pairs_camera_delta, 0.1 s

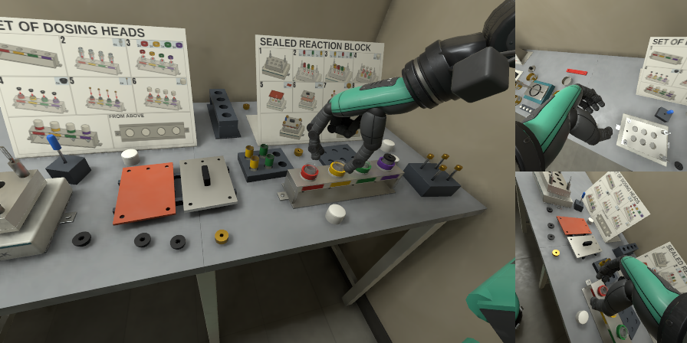R 122 -22 354, -10 74 66, -79 -47 40, 38, tips 15 20 124, 23 73 125, 7 74 125, -10 40 66, -22 39 60. L -568 -145 155, 25 64 73, 82 26 -51, 44, tips 15 -17 124, 21 -76 125, 4 -76 125, -12 -76 122, -28 -78 110. Base. Head -26 30. Camera 390, 10 -74 -67

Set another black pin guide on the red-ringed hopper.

R: position x=-54 y=-8 z=+12 rotation rx=+0.2 ry=+0.6 rz=+1.0 grip=+1 thumb thumb_x=+0 thumb_y=+0 thumb_z=+0 index index_x=+0 index_y=+0 index_z=+0 middle middle_x=+0 middle_y=+0 middle_z=+0 little little_x=+0 little_y=+0 little_z=+0 | L: position x=+0 y=+0 z=+0 rotation rx=+0.0 ry=+0.1 rz=+0.0 grip=-1 thumb thumb_x=+0 thumb_y=+1 thumb_z=+0 middle middle_x=+0 middle_y=+0 middle_z=+0 ring ring_x=+0 ring_y=+0 ring_z=+0 little little_x=+0 little_y=+0 little_z=+0 | base forward=+0 left=+0 turn_left=+0.0
